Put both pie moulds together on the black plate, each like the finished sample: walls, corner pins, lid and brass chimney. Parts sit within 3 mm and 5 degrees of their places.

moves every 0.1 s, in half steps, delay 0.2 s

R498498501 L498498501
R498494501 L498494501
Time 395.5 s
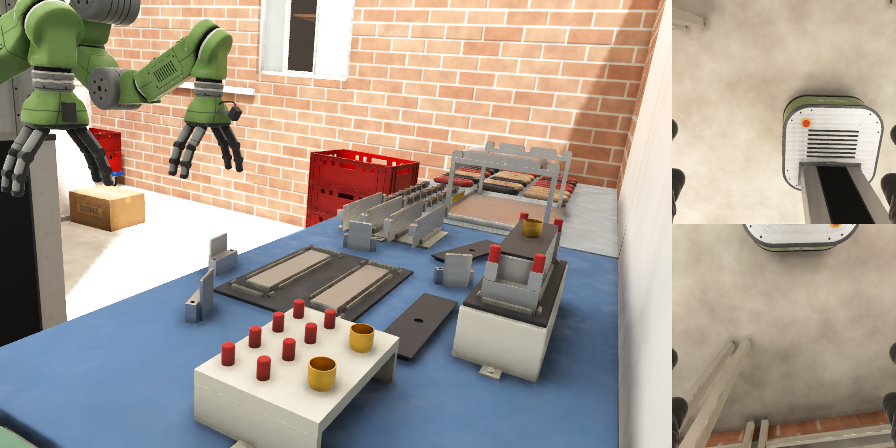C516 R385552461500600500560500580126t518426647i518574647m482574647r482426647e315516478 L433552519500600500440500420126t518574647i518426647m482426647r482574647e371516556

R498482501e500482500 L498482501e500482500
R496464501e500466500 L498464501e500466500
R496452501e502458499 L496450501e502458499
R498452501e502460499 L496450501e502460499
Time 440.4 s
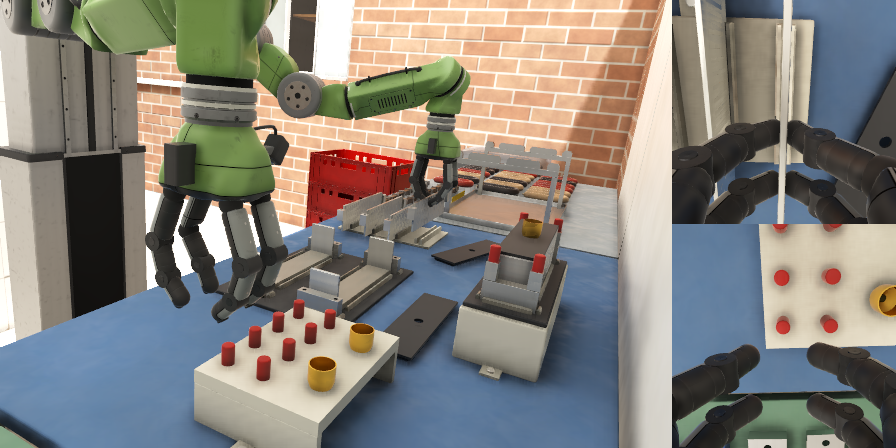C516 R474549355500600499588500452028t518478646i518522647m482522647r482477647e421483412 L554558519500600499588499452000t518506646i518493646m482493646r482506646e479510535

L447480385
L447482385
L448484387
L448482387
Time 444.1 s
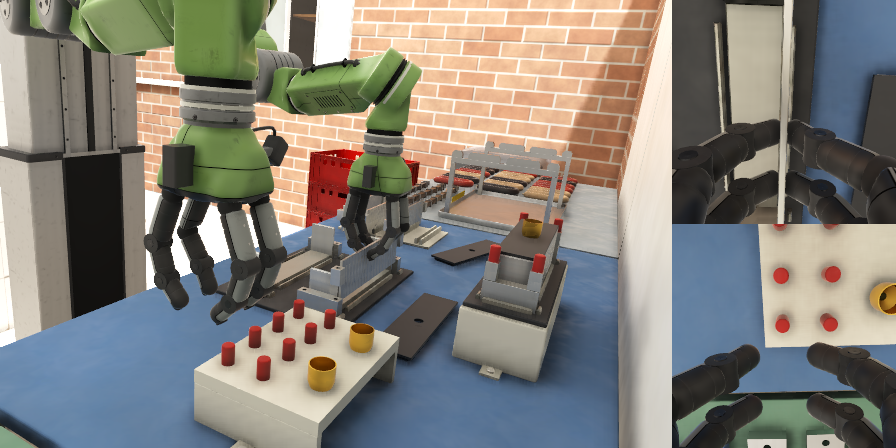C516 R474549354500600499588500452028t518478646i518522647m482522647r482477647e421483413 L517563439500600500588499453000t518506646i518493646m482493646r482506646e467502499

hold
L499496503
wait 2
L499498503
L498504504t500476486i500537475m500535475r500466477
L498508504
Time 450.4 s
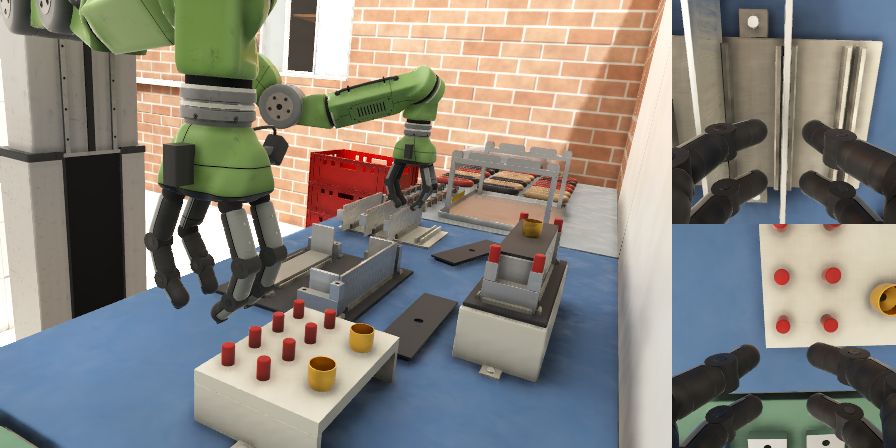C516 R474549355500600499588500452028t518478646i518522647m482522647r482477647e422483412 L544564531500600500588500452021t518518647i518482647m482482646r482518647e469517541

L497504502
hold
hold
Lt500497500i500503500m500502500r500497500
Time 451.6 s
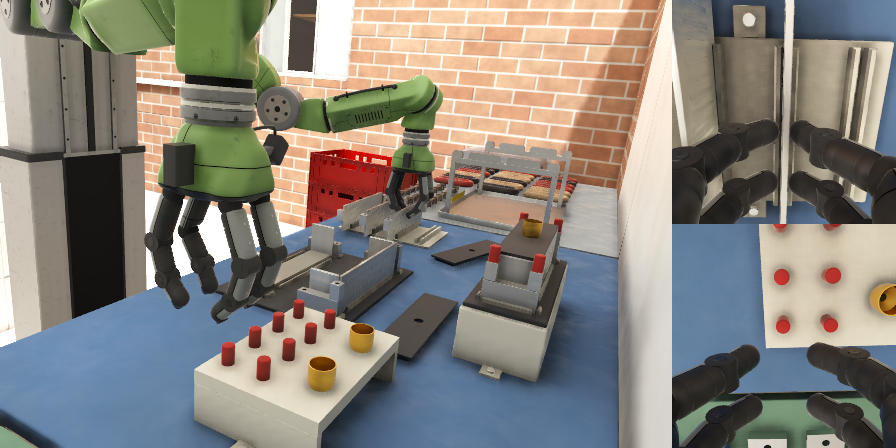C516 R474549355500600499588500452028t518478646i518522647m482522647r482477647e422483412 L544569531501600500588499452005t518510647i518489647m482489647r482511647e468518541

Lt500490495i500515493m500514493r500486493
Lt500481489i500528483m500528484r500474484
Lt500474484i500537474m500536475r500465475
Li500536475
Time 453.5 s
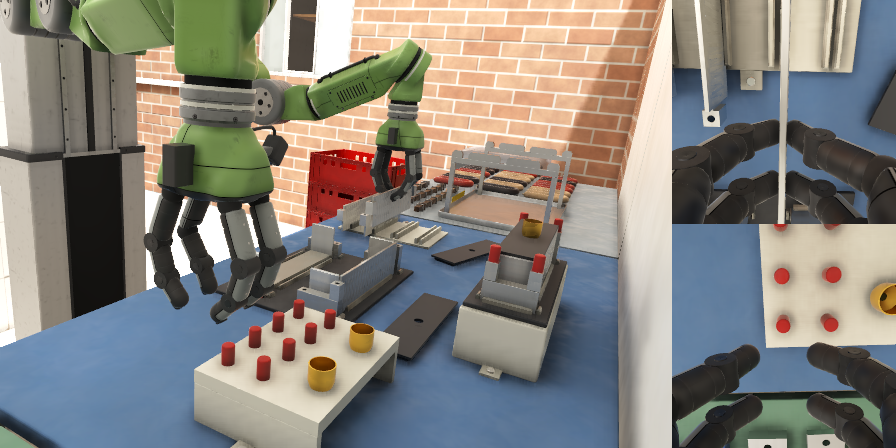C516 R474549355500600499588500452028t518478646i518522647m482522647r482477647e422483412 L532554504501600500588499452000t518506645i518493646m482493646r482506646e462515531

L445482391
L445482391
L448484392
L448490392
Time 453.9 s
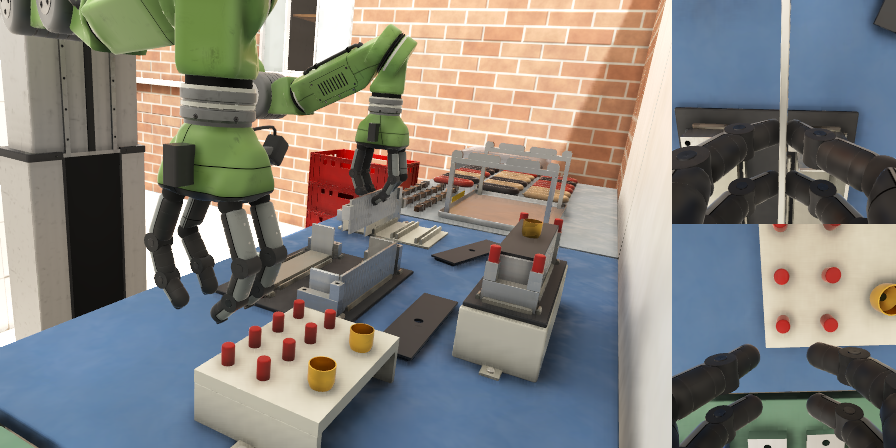C516 R474549355500600499588500452028t518478646i518522647m482522647r482477647e422483412 L519550476501600500588499452000t518506645i518493646m482493646r482506646e460511521

L450498400
L460514421
L474530450498500501500
L487544477
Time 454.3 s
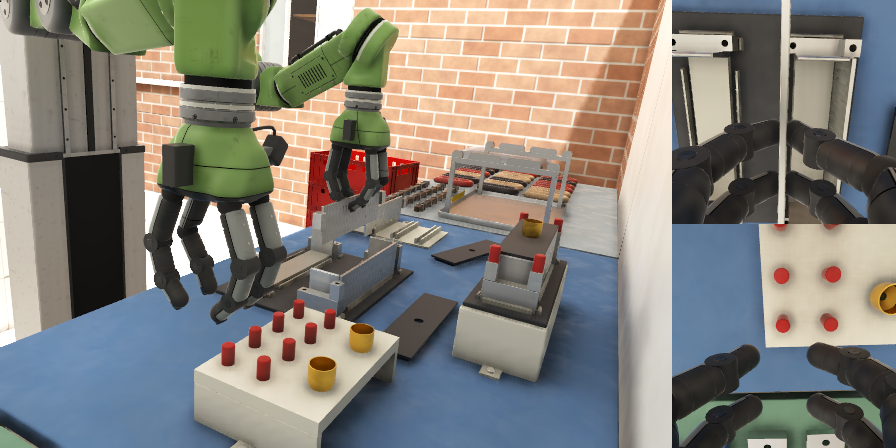C516 R474549355500600499588500452028t518478646i518522647m482522647r482477647e421483412 L509549455500600500588500452000t518506645i518493646m482493646r482506646e459506509

L496546498
L500528504
L501508506
hold
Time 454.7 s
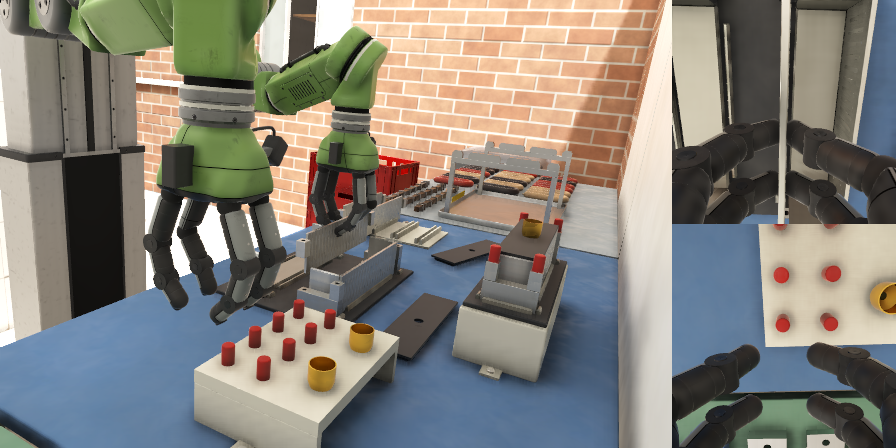C516 R474549354500600499588500452028t518478646i518522647m482522647r482477647e421483413 L504558445499600500588501452000t518506645i518493646m482493646r482506646e458508506

Lt500477486
hold
hold
L500498504
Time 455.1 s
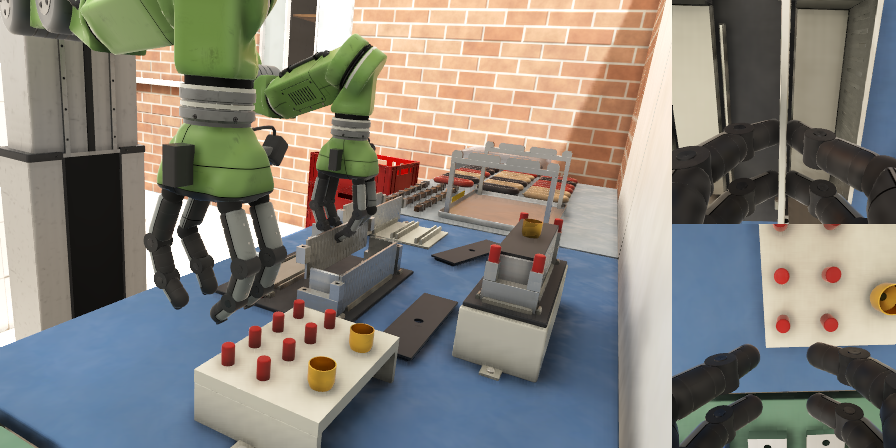C516 R474549355500600499588500452028t518478646i518522647m482522647r482477647e421483412 L504559445500600500588500452000t518506645i518493646m482493646r482506646e457509506

L499498507
hold
hold
hold
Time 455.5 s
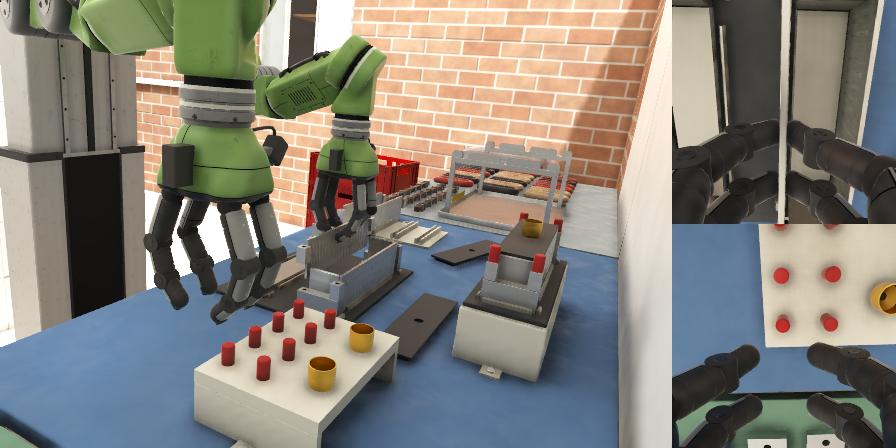C516 R474549355500600499588500452028t518478646i518522647m482522647r482477647e421483412 L504559446500600500588500452000t518506645i518493646m482493646r482506646e457509507

L503500501
L506502499
L505506502
L502510503
L499512503499500498500
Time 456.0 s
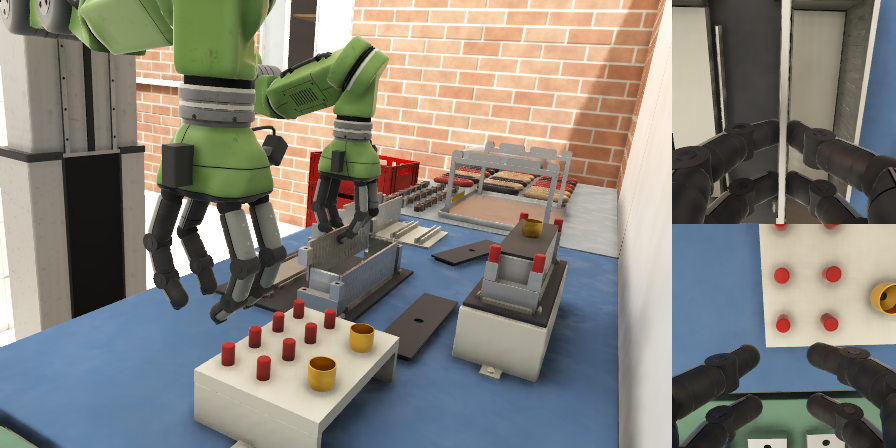C516 R474549355500600499588500452028t518478646i518522647m482522647r482477647e421483412 L505560445500600500588500452000t518506645i518493646m482493646r482506646e458508506

L499512503
hold
L499500503
hold
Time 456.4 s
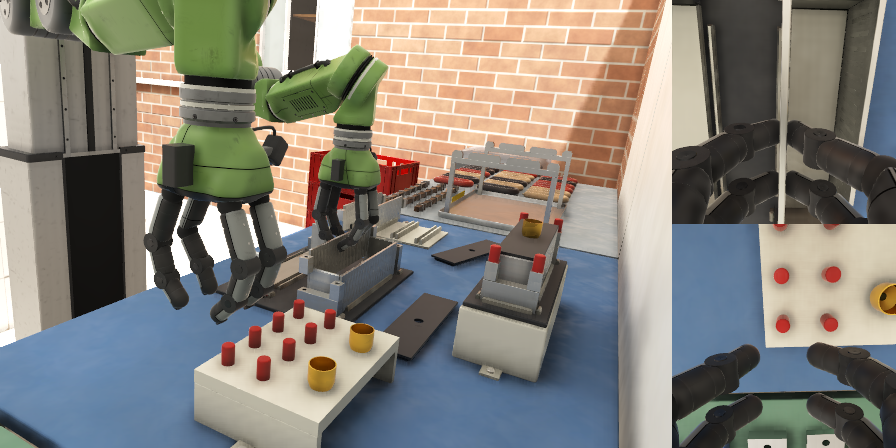C516 R474549355500600499588500452028t518478646i518522647m482522647r482477647e421483412 L505563445500600500588500452000t518506646i518493646m482493646r482506646e458509506

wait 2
L498502504
L498508504
L499510503
L499508503
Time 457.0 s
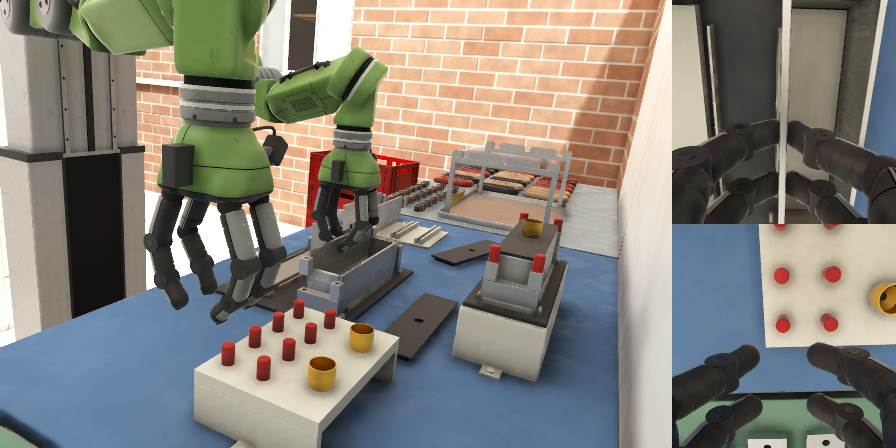C516 R474549355500600499588500452028t518478646i518522647m482522647r482477647e421483412 L505564445500600500588499452000t518506646i518493646m482493646r482506646e458510506

L499508503
L499508503
L499508503
L498508504
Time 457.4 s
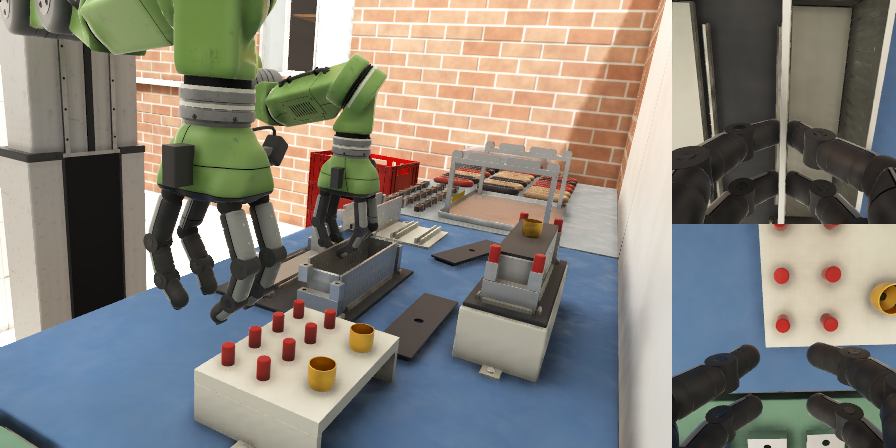C516 R474549355500600499588500452028t518478646i518522647m482522647r482477647e421483412 L505566445500600500588499452000t518506646i518493646m482493646r482506646e458510507

L498508504
L499508503
L499508503
Lt500478487i500536475r500467476
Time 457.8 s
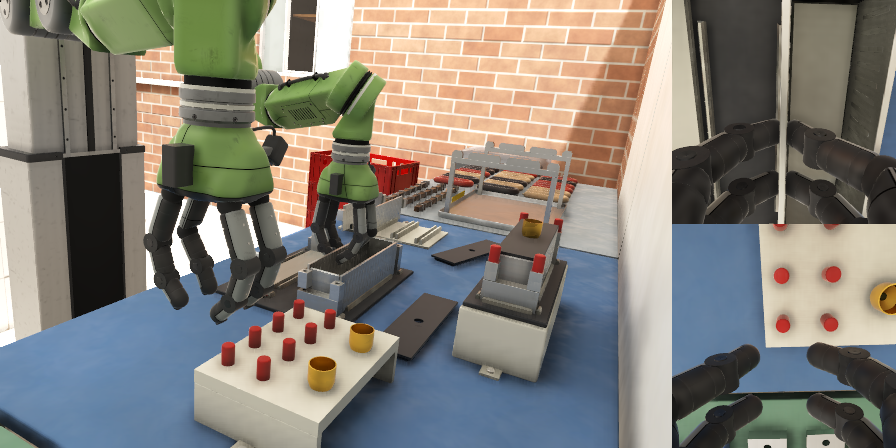C516 R474549355500600499588500452028t518478646i518522647m482522647r482477647e421483412 L505568445500600500588499452000t518506645i518493646m482493646r482506646e457511507

hold
hold
Lt500480489i500533478m500532479r500469480
Lt500490495i500516492m500516492r500485492
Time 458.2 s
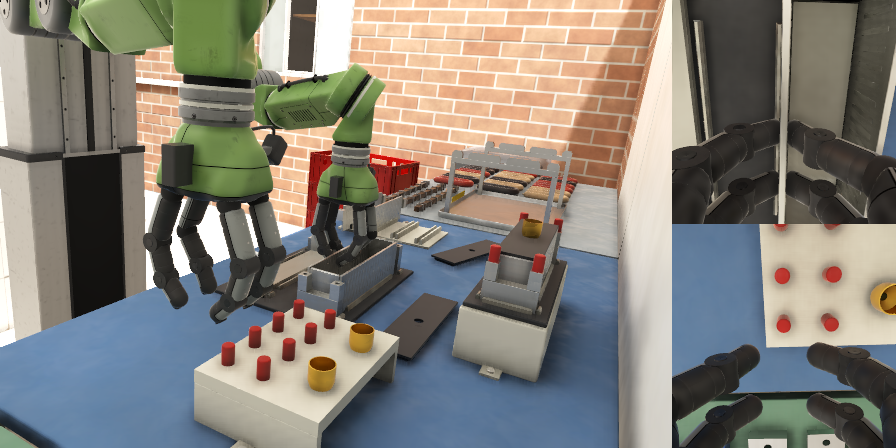C516 R474549355500600499588500452028t518478646i518522647m482522647r482477647e421483412 L505569445501600499588499452000t518506646i518493646m482493646r482506646e458511507

L498502504t500501500i500500501m500500501r500500501
Li500499500m500499500r500501500
Lt500501500i500498500m500498500r500501500
L498500504t500501499i500498499m500498499r500501499
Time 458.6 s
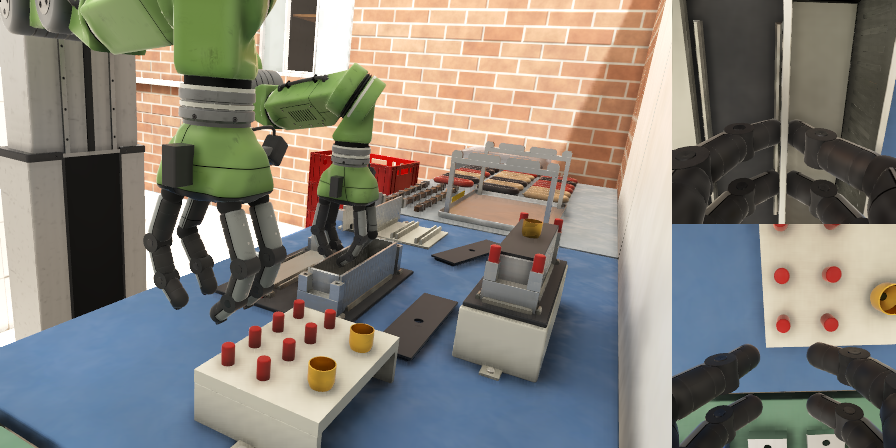C516 R474549355500600499588500452028t518478646i518522647m482522647r482477647e422483412 L506569445501600499588499452000t518507646i518492646m482492646r482507646e458511507

L498478504t500503499i500497499m500497499r500503499
L499452507t500510500i500491500m500491500r500510500
L505442520t500509501i500492500m500492500
L510446542m500495501
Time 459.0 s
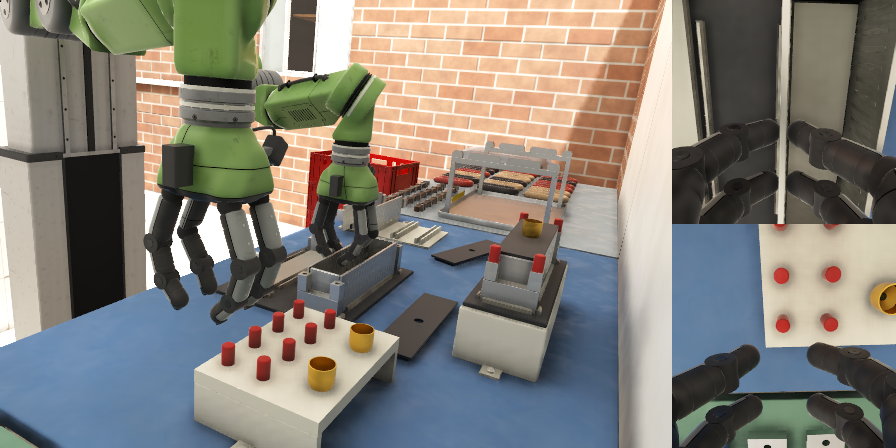C516 R474549354500600499588500452028t518478646i518522647m482522647r482477647e422483412 L505568445500600499588499452004t518509645i518489646m482489646r482509646e457511507

L520460576
L529472603
Re503496498 L531486616e500520553
L534492621503500501500e498518554
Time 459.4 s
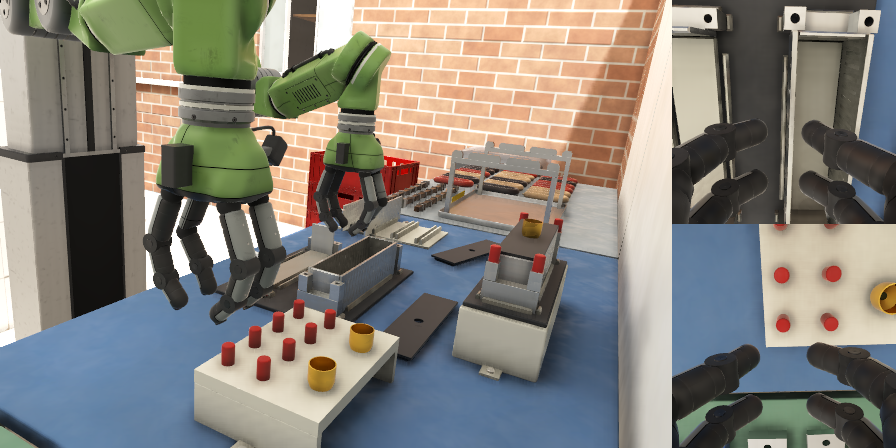C516 R474549354500600500588500452028t518478646i518522647m482522647r482477647e421483412 L508557454501600499588499452021t518518646i518482646m482482647r482518646e457510512

Re502500496 L534496621e499512551
L533496619e498508549
L531496620e501504546
L532496622
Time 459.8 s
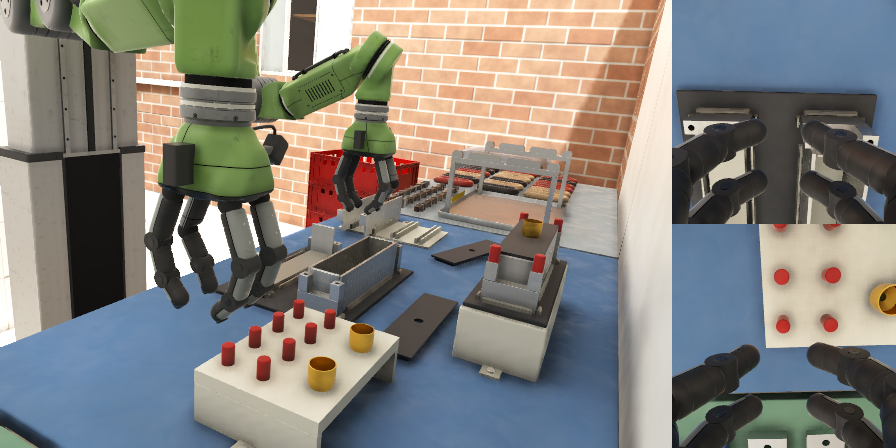C516 R474549355500600499588500452028t518478646i518522647m482522647r482477647e422482412 L515554479501600499588499452021t518518646i518481646m482482647r482519646e456514525

L534496621m500499500
L533496619
L533498619
L532502617
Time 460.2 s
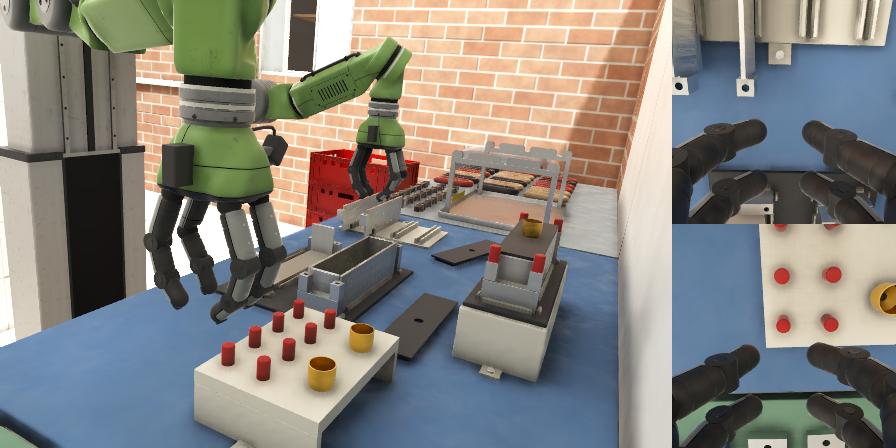C516 R474549355500600499588500452028t518478646i518522647m482522647r482477647e422482412 L523554505501600499588499452021t518518646i518481646m482482647r482519646e455515535

L530510610
L525520594
L514532561
L504536528
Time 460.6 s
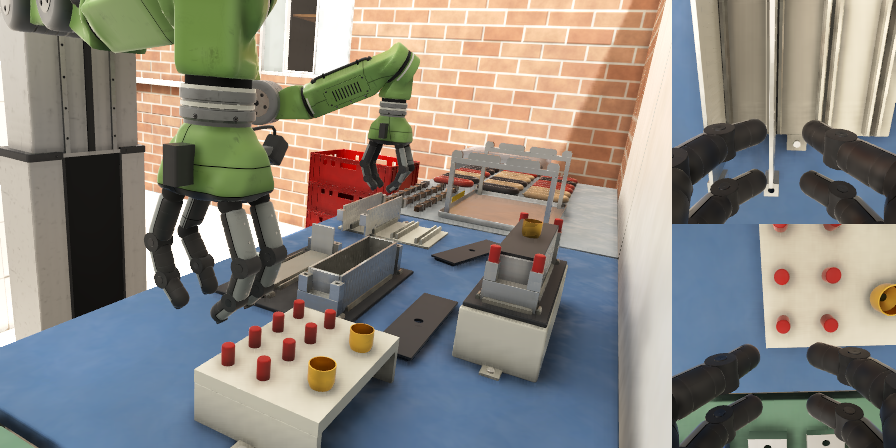C516 R474549355500600499588500452028t518478646i518522647m482522647r482477647e422482412 L529554527500600499588499452021t518518646i518481646m482481647r482519646e458516542

L499524507502500499500
hold
hold
hold
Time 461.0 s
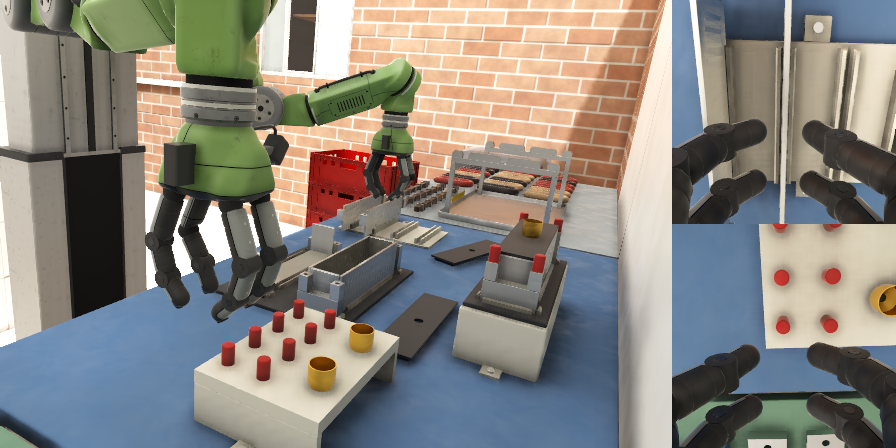C516 R474549355500600499588500452028t518478646i518522647m482522647r482477647e422482412 L532561538500600500588500452021t518518646i518481646m482481647r482519646e458519544

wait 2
L498500501
L497500499
Le502484499
hold
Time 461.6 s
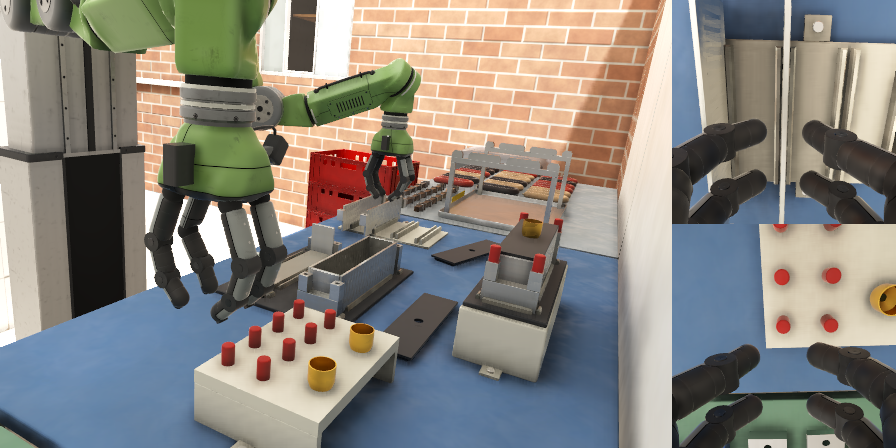C516 R474549355500600499588500452028t518478646i518522647m482522647r482477647e422482412 L532561538500600500588500452021t518518646i518481646m482481647r482519646e458519544

hold
hold
L498516501
L498532501
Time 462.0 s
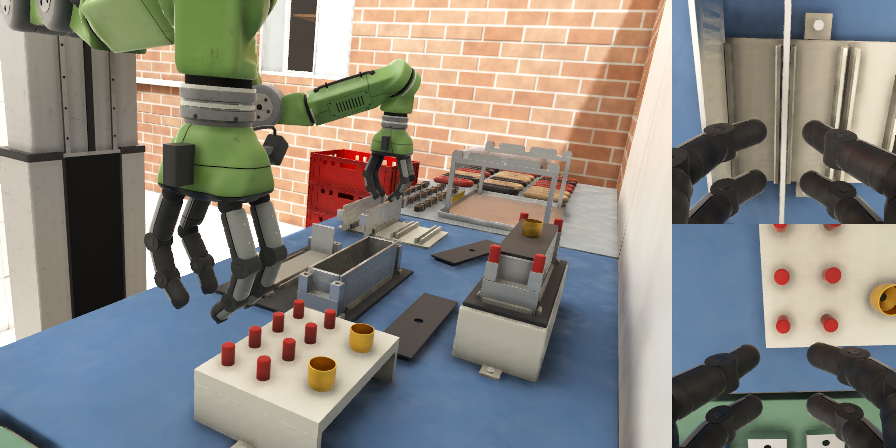C516 R474549355500600499588500452028t518478646i518522647m482522647r482477647e422482412 L532561538500600500588500452021t518518646i518481646m482481647r482519646e457518544

L499532503
L499524503
L497514502
hold
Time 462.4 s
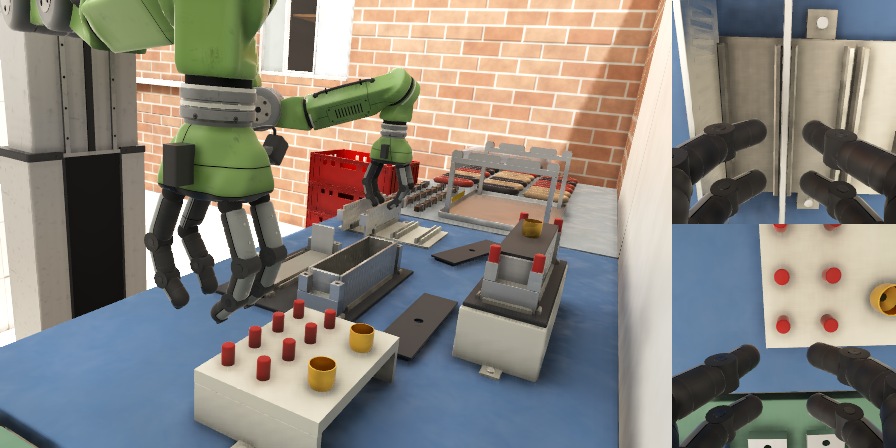C516 R474549355500600499588500452028t518478646i518522647m482522647r482477647e422482412 L532566538500600500588500452021t518518646i518481646m482481647r482519646e457520544

hold
L498500501t500496500i500504500m500505500r500495500
hold
Lt500496500m500505500
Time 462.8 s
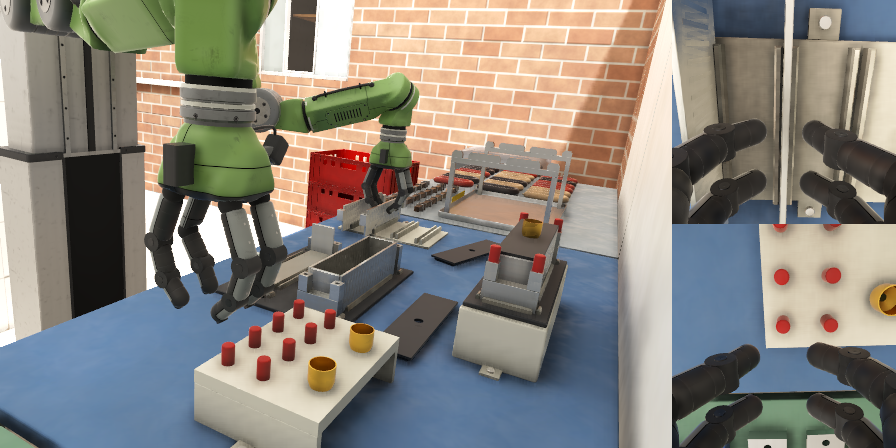C516 R474549355500600499588500452028t518478646i518522647m482522647r482477647e422482412 L532569538500600500588500452021t518518646i518481646m482481647r482519646e456520544

Lt500496500i500504500m500506500r500495500
Lt500496500i500504500m500505500r500495500
Lt500496500i500504500m500506499r500495500
Lt500496500i500504500m500506500r500495500
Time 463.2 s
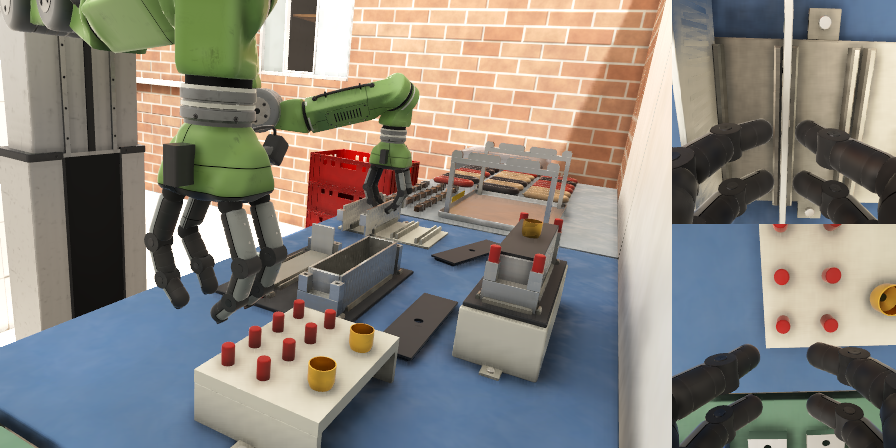C516 R474549355500600499588500452028t518478646i518522647m482522647r482477647e422482412 L532569538500600500588500452013t518514646i518485646m482486647r482514646e456520544

Lt500496500i500504500m500505500r500495500
Lt500496500i500504500m500500499r500499500
Lt500501500i500504500m500500499
Lt500496498i500506498m500509497r500492497
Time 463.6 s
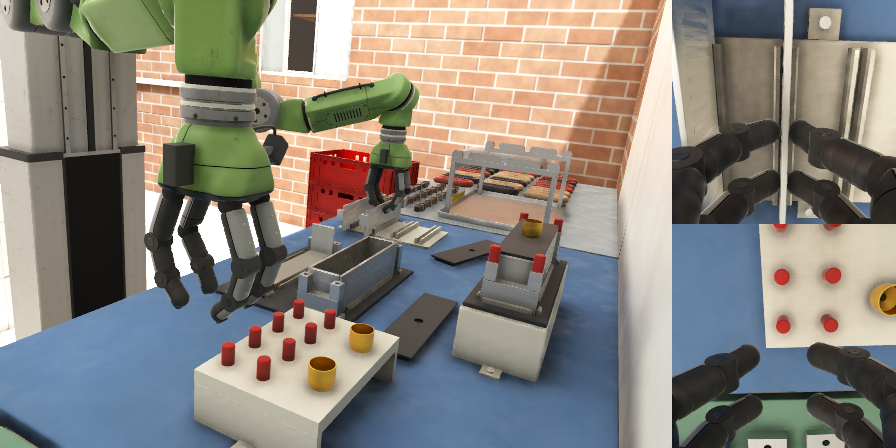C516 R474549355500600499588500452028t518478646i518522647m482522647r482477647e422482412 L532569538500600500588500452003t518509647i518490646m482491647r482509647e456520544

Lt500486493i500519490m500524489r500478489
Lt500476486i500530480m500534479r500466478
Lt500474484i500534476m500537474r500463474
hold
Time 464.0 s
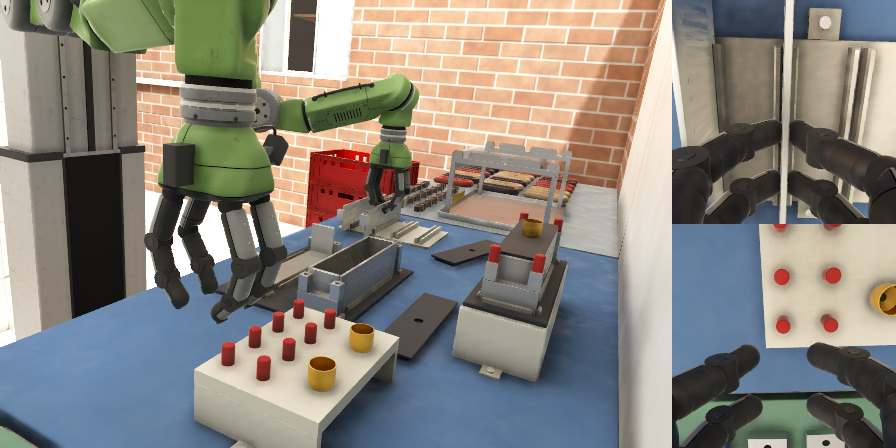C516 R474549355500600499588500452028t518478646i518522647m482522647r482477647e422482412 L532569538500600500588500452000t518507646i518493646m482493647r482508647e456520544

Lt500476485i500533477m500536475r500464475
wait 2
L497472499
L495446496
L485440474
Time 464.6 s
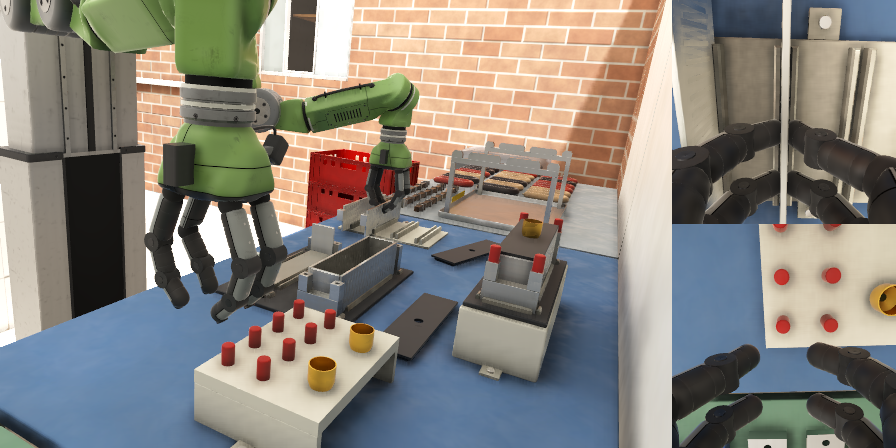C516 R474549355500600499588500452028t518478646i518522647m482522647r482477647e422482412 L532568538500600500588500452000t518506646i518493645m482493646r482507646e456520544

L473446444
L459458415
L449468398
L446476388
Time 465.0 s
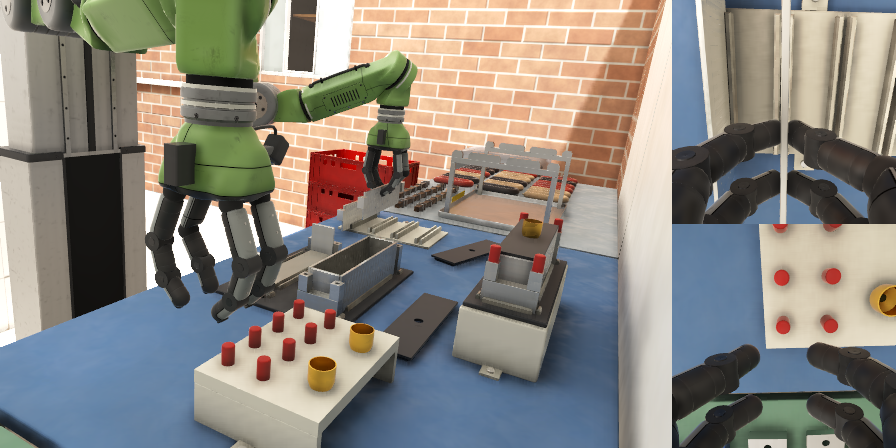C516 R474549355500600499588500452028t518478646i518522647m482522647r482477647e422482412 L528556529501600500588499452000t518506645i518493645m482494646r482507646e455517543

L445482386
L445484386
L445484386
L445482386
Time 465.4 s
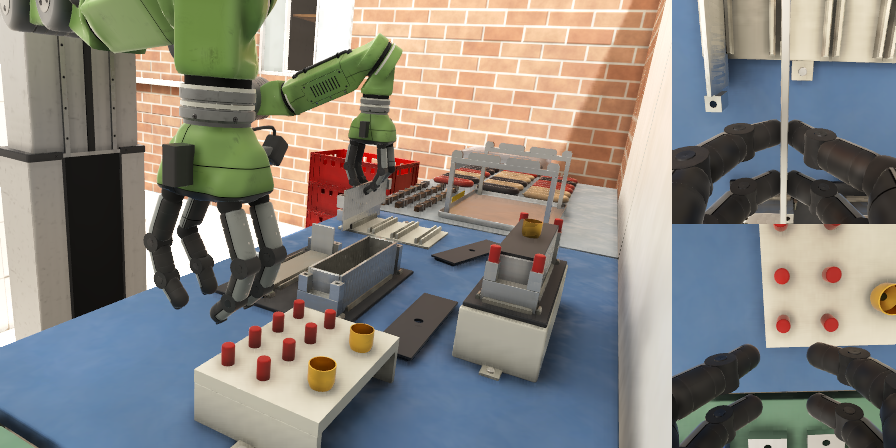C516 R474549355500600499588500452028t518478646i518522647m482522647r482477647e422482412 L518552508501600501588499452000t518506645i518493645m482494646r482507646e450514537

L443482387
L443482387
L445484386
L446490388
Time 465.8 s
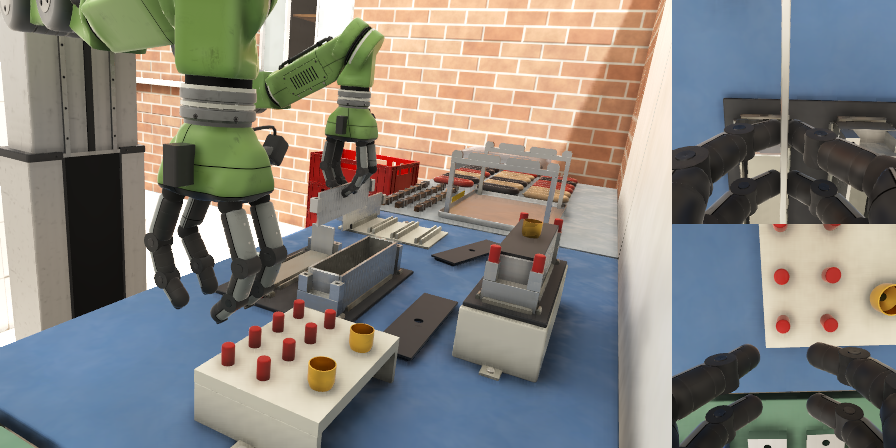C516 R474549355500600499588500452028t518478646i518522647m482522647r482477647e422482412 L506549484501600501588500452000t518506645i518493645m482494646r482507646e448510529

L448498396
L460518421
L474536450
L486548480
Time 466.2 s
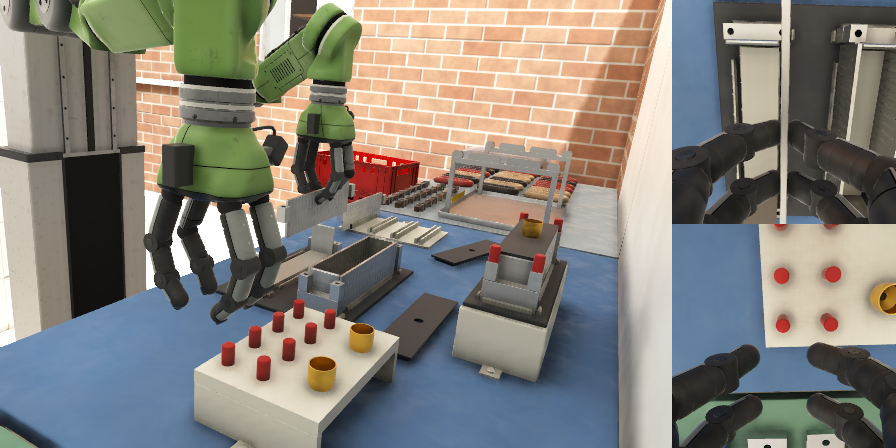C516 R474549354500600499588500452028t518478646i518522647m482522647r482477647e422482412 L494548457501600501588500452000t518506645i518493645m482494646r482507646e449506518

L495550496
L499532503
hold
hold
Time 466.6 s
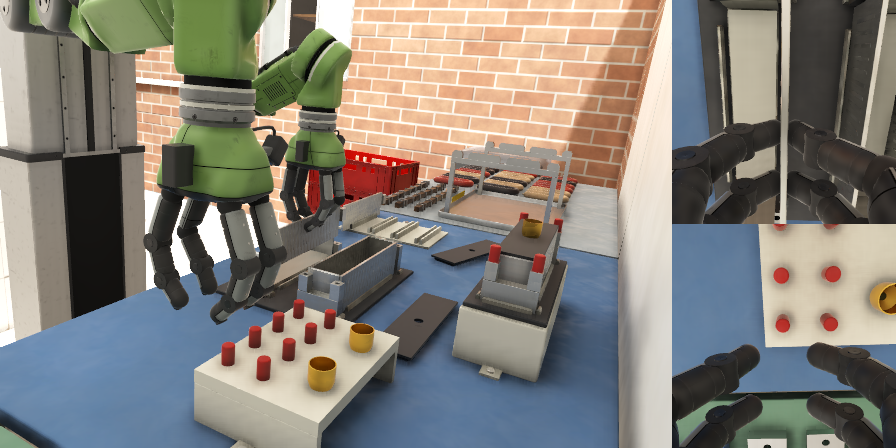C516 R474549354500600499588500452028t518478646i518522647m482522647r482477647e422482412 L491558452500600501588500452000t518506645i518493645m482494646r482507646e448509515

hold
L495500507497502499500
L493502508
L495506507
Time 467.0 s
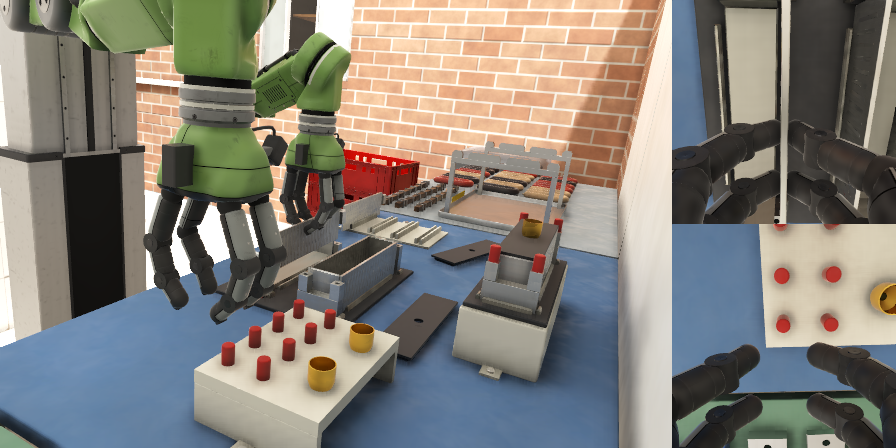C516 R474549354500600499588500452028t518478646i518522647m482522647r482477647e422482412 L491559452500600500588500452000t518506645i518493645m482494646r482507646e448510515

L498508505
L498514504
L499514503
L499508503500502500500
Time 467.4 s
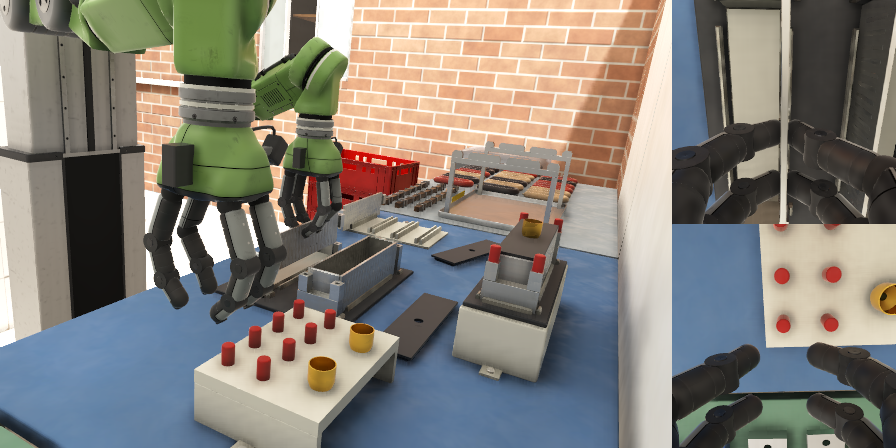C516 R474549355500600499588500452028t518478646i518522647m482522647r482477647e422482412 L491561453501600499587499451000t518506645i518493645m482494646r482507646e447511517

hold
hold
hold
hold
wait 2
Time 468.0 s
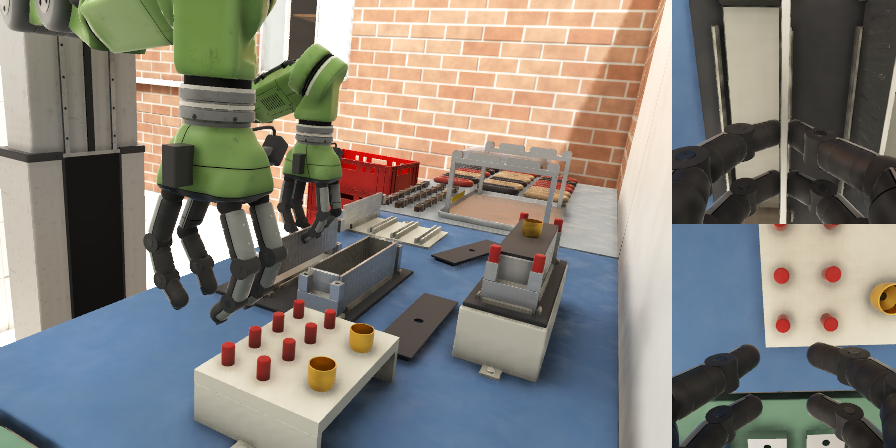C516 R474549355500600499588500452028t518478646i518522647m482522647r482477647e422482412 L491563453500600499587499450000t518506645i518493645m482494646r482507646e447512517

L500496504
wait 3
L498502504
L498506504
L498508501
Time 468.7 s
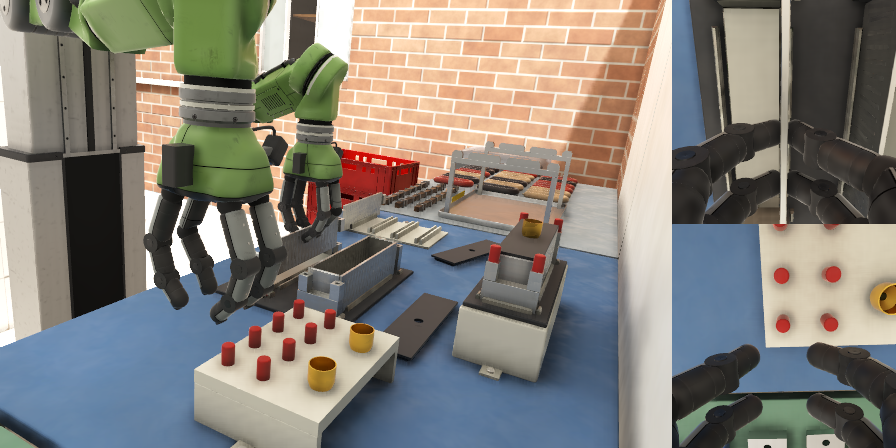C516 R474549355500600499588500452028t518478646i518522647m482522647r482477647e422482412 L491563453500600499587499451000t518506645i518493645m482494646r482507646e447512517

L498508501
L499508503
L499508503
L498508504
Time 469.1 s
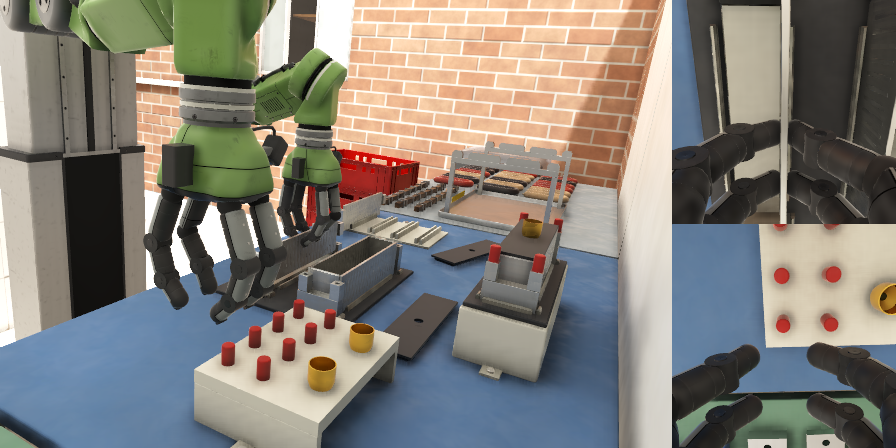C516 R474549355500600499588500452028t518478646i518522647m482522647r482477647e422482412 L490565453500600499587500451000t518506645i518493645m482494646r482507646e447513517

L498508504
L499510503
L499510503
L499508503
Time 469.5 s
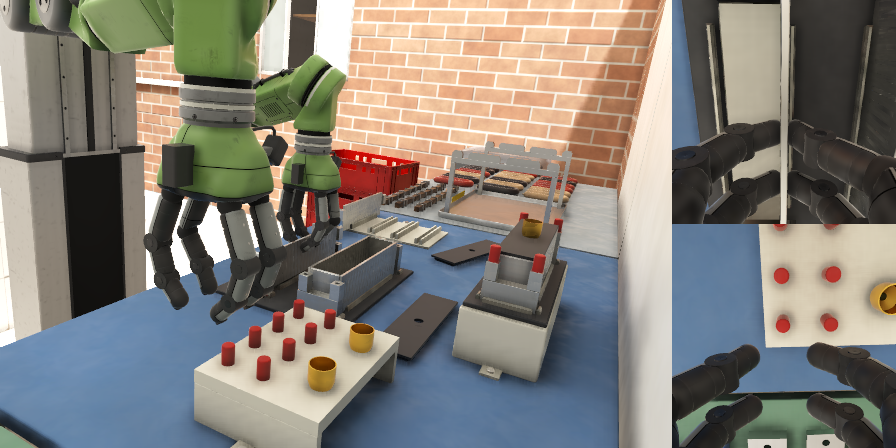C516 R474549355500600499588500452028t518478646i518522647m482522647r482477647e422482412 L490567453500600499587499451000t518506645i518493645m482494646r482507646e447514517

L499506503
hold
L499498503
L499498503
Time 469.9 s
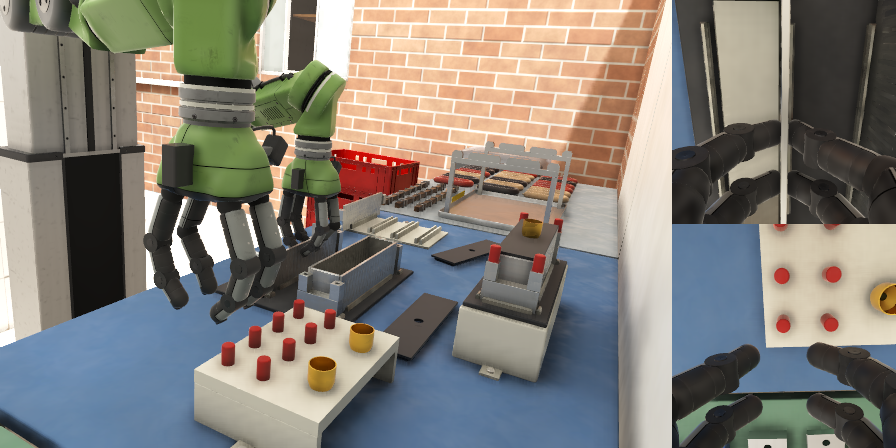C516 R474549355500600499588500452028t518478646i518522647m482522647r482477647e422482412 L491569453500600499587499450000t519506645i518493645m482494646r482507646e447514517

hold
hold
hold
hold
